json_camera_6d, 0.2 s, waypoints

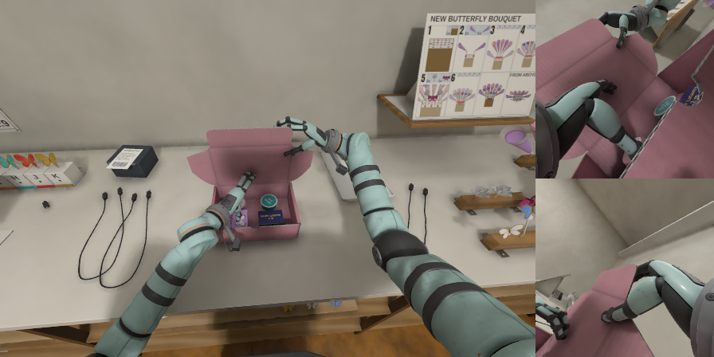R 41 -97 542, -93 27 27, -38 -68 -63, 65, tips 15 1 105, 17 78 106, 3 81 105. L -63 59 620, 29 9 95, -33 95 1, 81, tips 12 30 90, 18 -110 89, 4 -109 91. Base. Camera 1368, 1 -71 -70
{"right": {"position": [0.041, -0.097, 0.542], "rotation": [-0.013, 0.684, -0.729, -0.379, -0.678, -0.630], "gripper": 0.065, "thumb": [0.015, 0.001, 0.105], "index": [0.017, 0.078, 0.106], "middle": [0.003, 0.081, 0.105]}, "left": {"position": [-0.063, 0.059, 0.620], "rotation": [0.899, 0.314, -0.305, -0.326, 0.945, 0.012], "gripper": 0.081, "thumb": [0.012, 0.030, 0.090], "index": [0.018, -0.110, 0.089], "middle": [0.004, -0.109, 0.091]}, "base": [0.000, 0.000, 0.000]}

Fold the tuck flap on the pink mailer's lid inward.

{"right": {"position": [0.040, -0.088, 0.548], "rotation": [-0.016, 0.858, -0.513, -0.371, -0.482, -0.794], "gripper": 0.070, "thumb": [0.012, -0.002, 0.104], "index": [0.017, 0.080, 0.105], "middle": [0.003, 0.080, 0.105]}, "left": {"position": [-0.063, 0.062, 0.627], "rotation": [0.900, 0.311, -0.305, -0.319, 0.947, 0.023], "gripper": 0.081, "thumb": [0.014, 0.036, 0.084], "index": [0.018, -0.110, 0.089], "middle": [0.003, -0.111, 0.090]}, "base": [0.000, 0.000, 0.000]}
